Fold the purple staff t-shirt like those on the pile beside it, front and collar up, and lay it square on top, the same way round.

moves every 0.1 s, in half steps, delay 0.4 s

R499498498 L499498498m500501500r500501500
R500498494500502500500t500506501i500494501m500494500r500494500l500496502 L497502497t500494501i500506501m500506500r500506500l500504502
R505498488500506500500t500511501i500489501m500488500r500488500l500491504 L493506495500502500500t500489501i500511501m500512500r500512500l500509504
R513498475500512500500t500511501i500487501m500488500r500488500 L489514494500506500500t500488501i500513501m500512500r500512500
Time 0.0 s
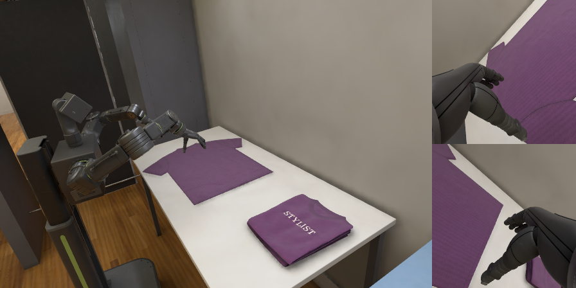C524 R458632548500600500592500538081t513490603i518589604m503590605r489590602l476588586e421582464 L391642636500600500408500462081t513510603i518411604m503410605r489410602l476412586e297611648

R519496462500520500500t500512500i500489500m500488500r500489500l500495503 L484524490500510500500t500488500i500511500m500512500r500512500l500505503
R527494449500526500500t500506500i500498500m500499500r500495500l501495502 L478534490500514500500t500493500i500503500m500501500r500505500l501505502
R534494438500532500500t501523499i500490500m500494500r500495500l501493502e486484481 L474542488500518500500t501477498i500511500m500506500r500505500l501507502
R540494433500536500500t500503500i500497500m500496500e484480482 L471546488500520500500t500498500i500503500m500504500
R540492430500538500500t501514498i500492499m500494499e484482482 L470548487500520500500t501486498i500508499m500507499r500502500
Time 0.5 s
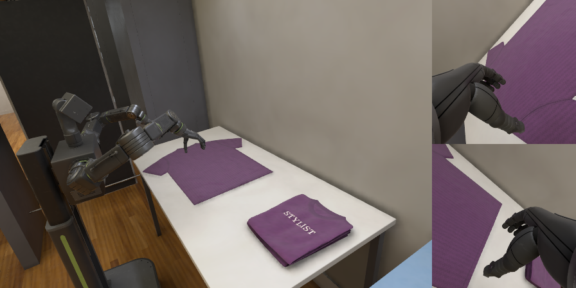C524 R459631547500600500593500536067t513499605i518578606m503579605r490579602l476580589e421582463 L390643635500600500407500463066t513500605i518422606m503421605r490421602l476420589e296612648

R541492429500540500500t500492500i500502500m500499500e490492482 L468548485500520500500t499508500i500497500m500501500
R541494429499540498500e491494484 L470550487500518500500i500497500e463532485
R541492429499540498500e486484491 L470550487500520500500
R541494429499538498500e486484493 L468550488500520500500
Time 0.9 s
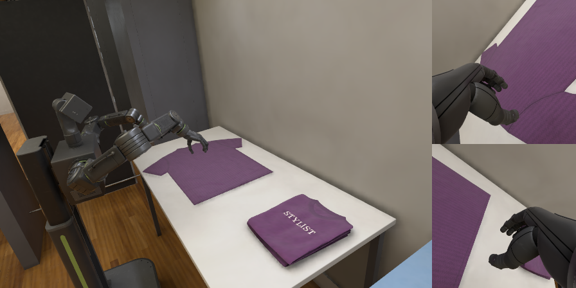C524 R465631537500600500598500518043t513514605i518569606m503571605r490572602l477573592e419580459 L386651634500600500404500473042t513486604i518432606m503429605r490429602l477427592e290620647

R540492430499538498500 L468548488500520500500
R541492429500538500500 L468548488500520500500
R541492429500540500500 L470548487500520500500
R541494429500540500500e499498498 L470550487500518500500e467512481
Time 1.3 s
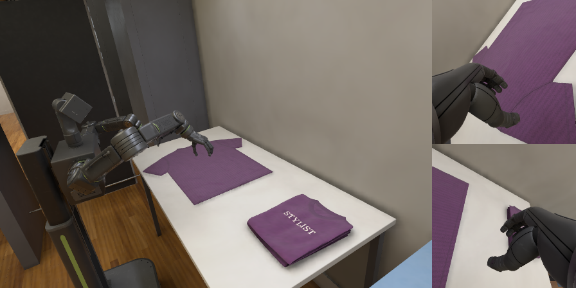C524 R472630526500600500600500495050t513508605i518570606m503571605r490571602l477572592e417578456 L381659632500600500401500483049t512491604i518430606m503430605r490429602l477427592e284626644

R541494429499540498500e495488507 L470548487500518500500e469508482
R540492430499538498500e495486510 L470548487500518500500
R538492434499536498500 L470546487500518500500
R535494440500534500500 L471544488500518500500
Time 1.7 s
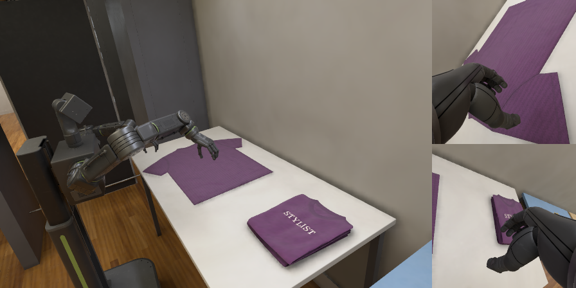C524 R478629516500600501597500477050t513508605i518570606m503571605r490571602l477572592e416578455 L377666630500600500400500493049t512492604i518429605m503430605r490429602l477427592e280629642

R529496451500528500500 L478536490500514500500
R522498462500520500500 L483526493500510500500
R513496475499512498500 L490514495500506500500
L493506498500504500500
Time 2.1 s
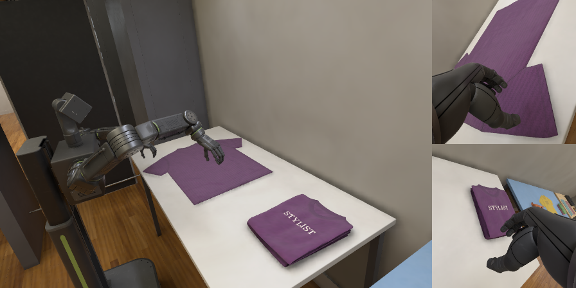C524 R485628504500600500589500454050t513508605i518570606m503571605r490571602l477572592e415577456 L371675628500600500400500505049t512492604i518429605m503430605r490429602l477427592e273631638

L496502498
hold
hold
hold
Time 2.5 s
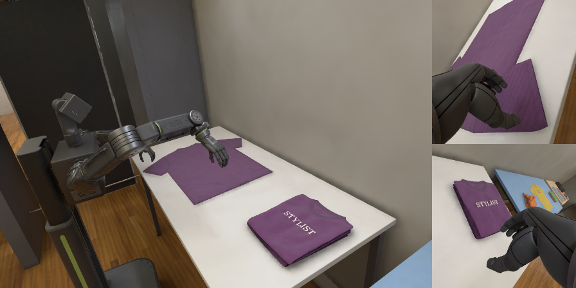C524 R489627498500600501583501444050t513508605i518570606m503571605r490571602l477572592e416578456 L369679627500600500401500510049t512492604i518429605m503430605r490429602l477427592e272632637

hold
hold
R497498497 L497496497
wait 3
R496500498
R490504504500498500500 L497500500
